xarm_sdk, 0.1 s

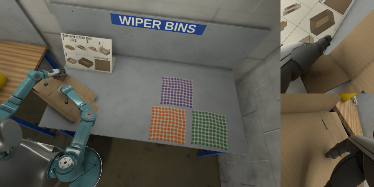R 568 119 837, 25 -1 -97, 16 99 3, 96, tips 15 -12 123, 21 95 127, 4 106 125. L 695 228 849, 16 -8 -98, -87 45 -18, 0, tips 64 -96 80, 23 -80 105, 5 -84 111. Base. Camera 140 -542 1978, 44 5 -90, 21 -98 5
right.set_servo_cartesian([567.9, 118.8, 837.0, 177.9, 14.5, 170.5])
right.set_gripper_position(850)
right.move_thumb(15.5, -12.3, 122.8)
right.move_index(20.5, 94.8, 126.7)
right.move_middle(4.5, 106.4, 125.2)
left.set_servo_cartesian([695.2, 228.0, 849.1, -169.9, 0.1, -117.3])
left.set_gripper_position(0)
left.move_thumb(64.2, -95.8, 79.9)
left.move_index(23.5, -79.8, 104.7)
left.move_middle(5.0, -84.1, 111.0)
base.move(0.0, 0.0, 0.0)

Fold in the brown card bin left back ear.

right.set_servo_cartesian([568.1, 117.4, 832.3, 179.0, 14.6, 170.5])
right.set_gripper_position(846)
right.move_thumb(15.6, -12.3, 122.9)
right.move_index(20.0, 95.4, 126.6)
right.move_middle(4.5, 106.4, 125.1)
left.set_servo_cartesian([683.7, 228.8, 856.7, -169.7, 0.1, -117.8])
left.move_thumb(64.2, -95.7, 80.0)
left.move_index(23.2, -79.1, 104.2)
left.move_middle(5.0, -84.1, 110.9)
base.move(0.0, 0.1, 0.0)
